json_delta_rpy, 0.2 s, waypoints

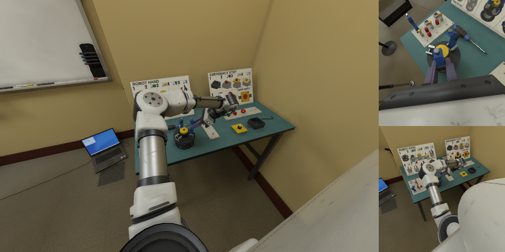R 712 -291 1002, 42 57 -70, 80 -60 0, 19. Base. Head -26 41. Camera 246 -37 1452, 68 -33 -65, -44 -90 0

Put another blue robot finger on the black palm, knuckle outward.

{"arm": {"position": {"x": -0.4, "y": -0.9, "z": -2.0}, "grip": 0.00}, "head": {"pan": 0.2, "tilt": 0.0}}
